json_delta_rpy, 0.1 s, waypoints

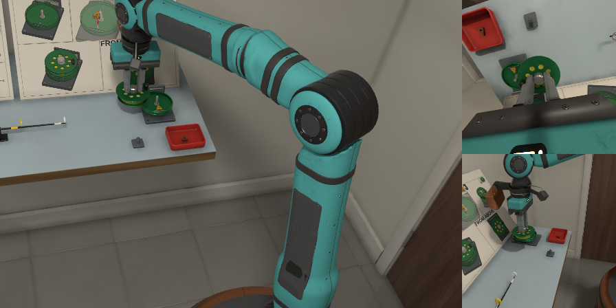R 492 469 99, 0 1 -100, -40 92 0, 21. Camera -626 282 1030, 71 -6 -70, 8 -98 16

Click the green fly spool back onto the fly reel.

{"arm": {"position": {"x": 42.8, "y": -56.5, "z": -4.0}, "rotation": {"roll": -0.2, "pitch": 0.1, "yaw": 0.0}, "grip": 0.00}}
